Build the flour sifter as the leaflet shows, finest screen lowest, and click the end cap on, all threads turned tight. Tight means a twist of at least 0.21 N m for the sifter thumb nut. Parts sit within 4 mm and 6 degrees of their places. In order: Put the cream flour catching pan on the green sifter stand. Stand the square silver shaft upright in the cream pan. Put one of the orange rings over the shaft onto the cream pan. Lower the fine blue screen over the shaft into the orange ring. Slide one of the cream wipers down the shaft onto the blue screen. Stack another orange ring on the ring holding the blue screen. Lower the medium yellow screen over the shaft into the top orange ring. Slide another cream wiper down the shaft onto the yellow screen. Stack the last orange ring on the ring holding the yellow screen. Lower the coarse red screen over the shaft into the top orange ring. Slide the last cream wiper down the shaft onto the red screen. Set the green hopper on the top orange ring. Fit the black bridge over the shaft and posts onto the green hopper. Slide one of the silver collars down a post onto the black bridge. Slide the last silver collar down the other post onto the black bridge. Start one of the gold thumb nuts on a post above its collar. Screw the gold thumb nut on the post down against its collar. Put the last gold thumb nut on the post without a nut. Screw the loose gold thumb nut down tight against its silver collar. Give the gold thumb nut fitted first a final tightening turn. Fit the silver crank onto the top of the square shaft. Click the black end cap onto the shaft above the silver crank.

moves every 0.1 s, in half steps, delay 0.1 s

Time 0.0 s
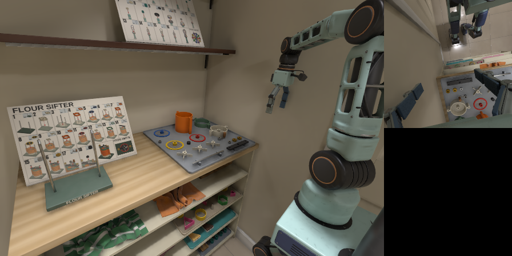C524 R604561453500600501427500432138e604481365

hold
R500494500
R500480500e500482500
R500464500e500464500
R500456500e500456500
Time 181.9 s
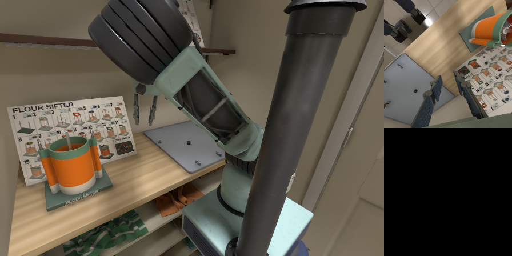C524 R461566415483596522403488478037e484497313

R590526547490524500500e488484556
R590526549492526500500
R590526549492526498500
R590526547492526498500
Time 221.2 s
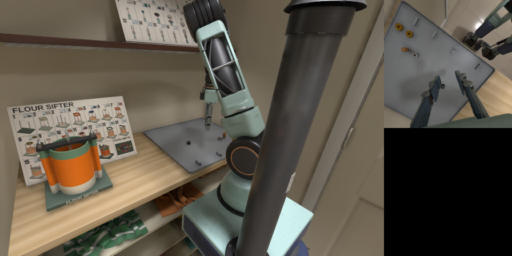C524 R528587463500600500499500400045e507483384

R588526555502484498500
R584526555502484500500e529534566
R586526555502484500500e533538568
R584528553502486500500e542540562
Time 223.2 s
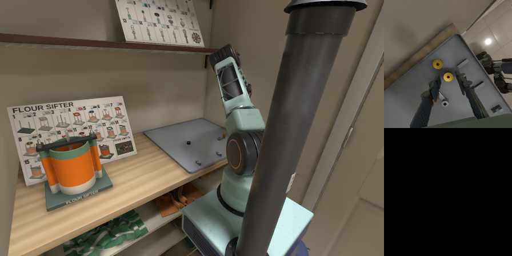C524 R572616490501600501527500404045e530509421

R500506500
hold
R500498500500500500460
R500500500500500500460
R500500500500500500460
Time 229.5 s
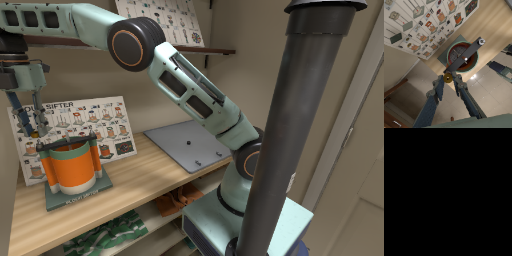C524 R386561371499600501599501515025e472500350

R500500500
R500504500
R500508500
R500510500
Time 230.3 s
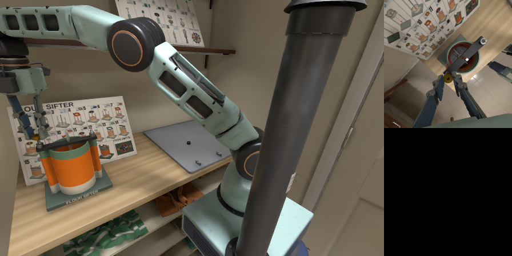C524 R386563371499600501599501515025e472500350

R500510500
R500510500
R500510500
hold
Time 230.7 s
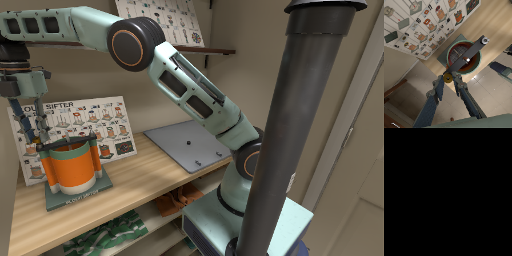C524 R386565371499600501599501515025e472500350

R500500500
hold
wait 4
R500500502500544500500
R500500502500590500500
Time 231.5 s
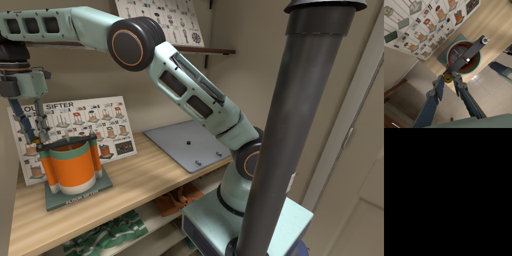C524 R386565371499600501599501511025e472500350

R500500502500606500500
R500500502500606500500
R500500502500604500500
R500500502500606500500e494508482
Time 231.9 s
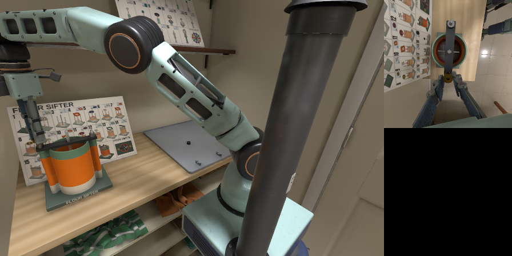C524 R387565371499600500571501429025e472501347

R500500502500606500500
R500500502500608500500
R500502502500608500500
R498502502500604500500
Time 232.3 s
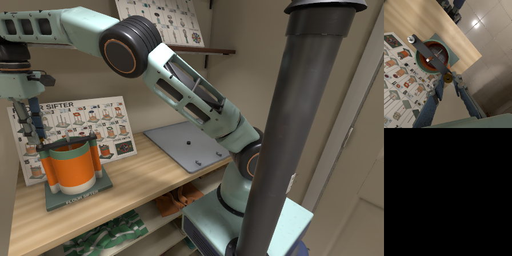C524 R387565371499600500508500400025e471502344

R498502504500604500500
R498502504500606500500
R500502504500606500500e490510484
R500502504500608500500
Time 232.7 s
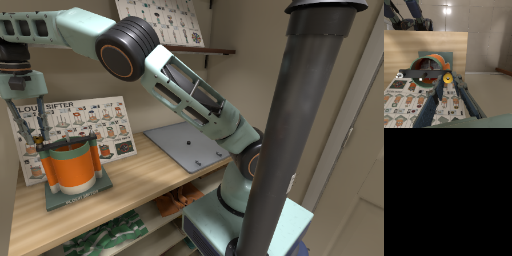C524 R387565370499600500427500431025e470504341

R500502504500608500500
R500502504500606500500
R500502504500606498500
R500502506500606498500
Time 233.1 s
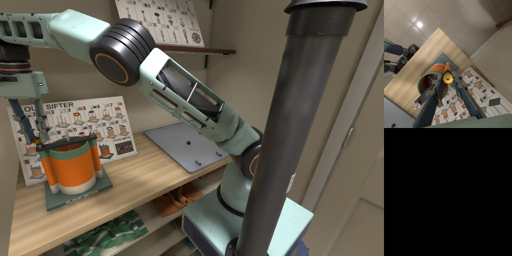C524 R386566370499600500400499506025e468505339

R500502506500606500500
R500502506502608500500e492514484
R500502506502606498500
R500502506502604498500
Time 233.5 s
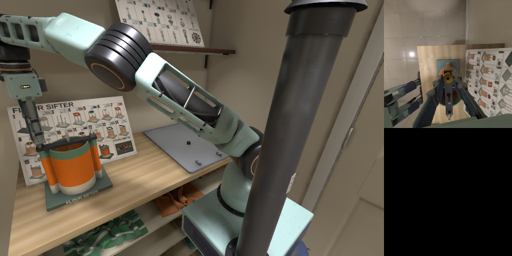C524 R386566370499600500427499569025e468507337

R500502506502608498500
R500502506500600500500
R500502506500562500500
R500502504502522500500
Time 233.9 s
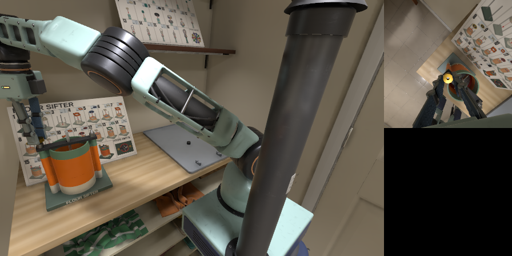C524 R386566370499600500493500600025e467509335

hold
hold
R500502506500500498514
hold
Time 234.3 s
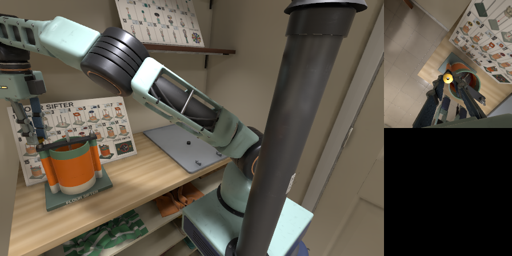C524 R386566370499600500497499600025e466509335

hold
hold
hold
R500500498
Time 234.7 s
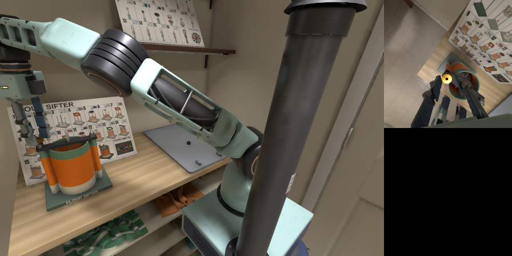C524 R386566371500600500497500600039e466510336

R500500496500492500500
R500500496500454500500
R500500498500414500500e504494500
R500498500500396502500
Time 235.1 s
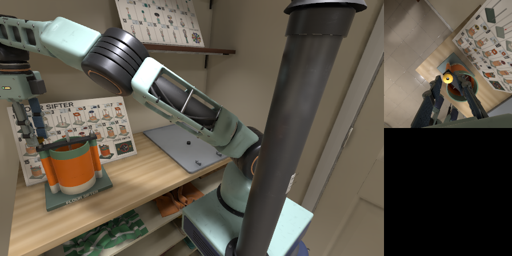C524 R386566371500600501464499593039e466509336

R500500500500392500500
R500500500500392500500
R500500500500392500500
R500498500500394500500e504494506
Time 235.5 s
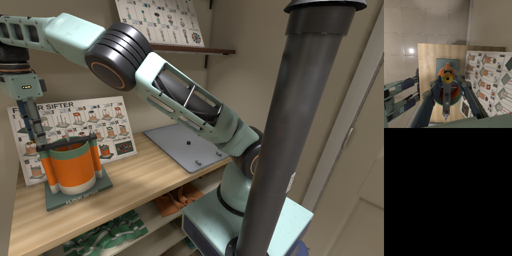C524 R386566370500600501412499547039e467507337

R500500500500394500500
R500502500500392500500
R500500500500392500500
R500498500500392500500
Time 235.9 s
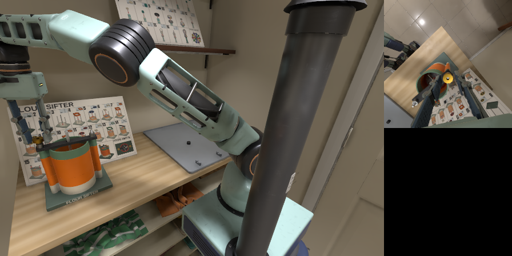C524 R386566371499600501405500468039e469505339

R500500498500394500500e502494510
R500500498500394500500
R500500500500394500500
R500498500500392500500
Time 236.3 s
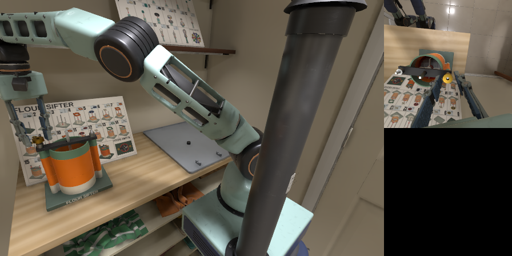C524 R386566370499600501458501409039e470503342

R500500500500394500500
R500500500500394500500e500496510
R500500500500392498500
R500500500500394498500
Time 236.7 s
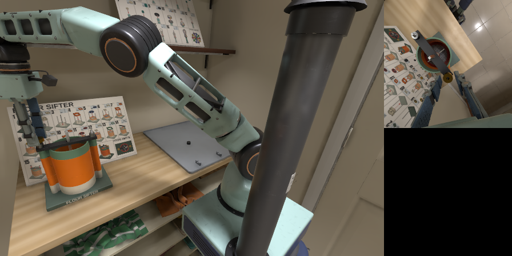C524 R386566371499600501537501407039e471501345

R500500500500392500500
R500498500500392500500
R500500498500394500500e504496508
R500500500500394500500
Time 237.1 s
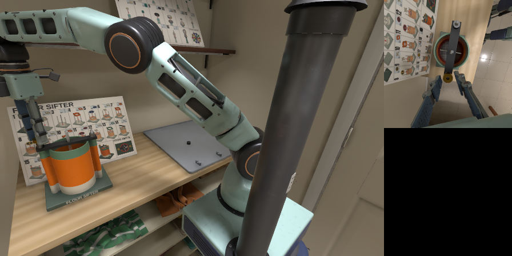C524 R386566370500600501593501463039e472501348

R500500500500392500500
R500498500498392500500
R500500500500392500500
R500500500500392500500
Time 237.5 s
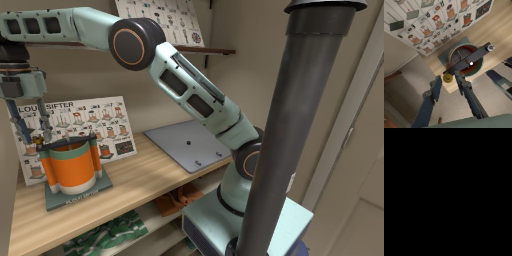C524 R386566371500600501585500552039e473500352

R500500498500410500461e502498506
R500500500500482500500
R500500500500564500500
R500500498500602500500
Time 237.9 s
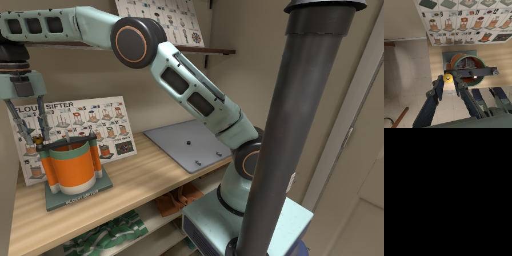C524 R386566371499600501571500571026e473499352

R500502500500606500500
R500502500500606500500
R500502500500608500500e496504480
R500502500500608500500
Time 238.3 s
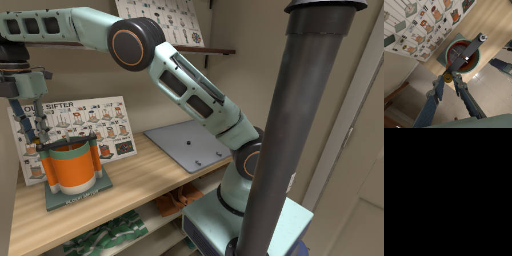C524 R386566371499600501599501488025e472500349

R500502500500608500500
R500502500500608500500
R500502500500606500500
R500502500500608500500
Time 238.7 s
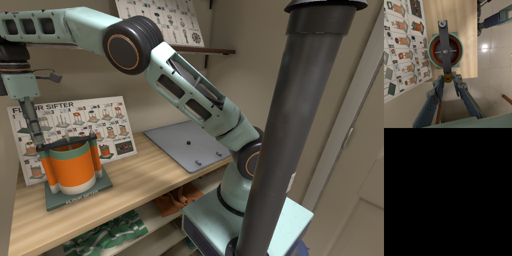C524 R386566371499600500559501419025e471501346

R500502500500608500500e494508482
R500502500500608500500
R500502500502608500500
R500502500500608500500
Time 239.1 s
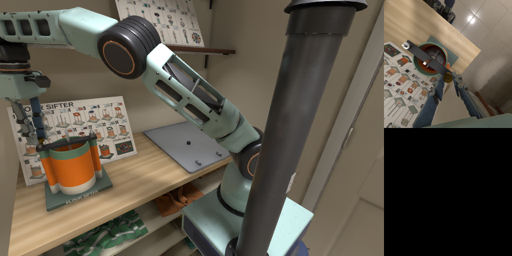C524 R386566371499600501492500400025e470502344

R500502500500608500500
R500502500500606500500
R500502500500608500500e492512484
R500502500500608500500
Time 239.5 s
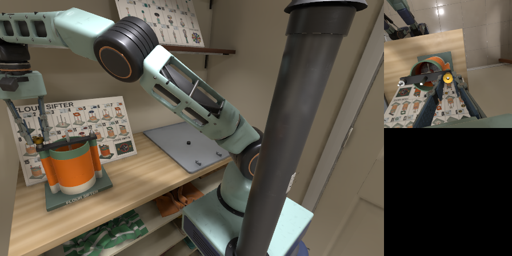C524 R386566371499600501422500437025e470503341

R500502500500608500500
R500502500500606500500
R500502500500606500500
R500502500500608500500
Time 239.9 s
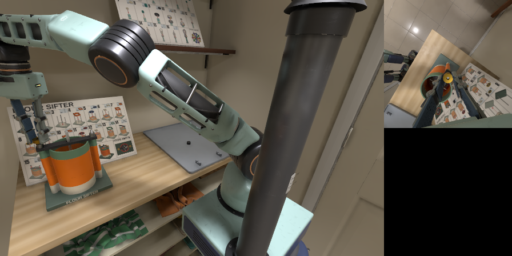C524 R386566370499600501401499513025e469505338

R500502500500608500500e490514486
R500502502500608500500
R500502502500608500500
R500502502500608500500
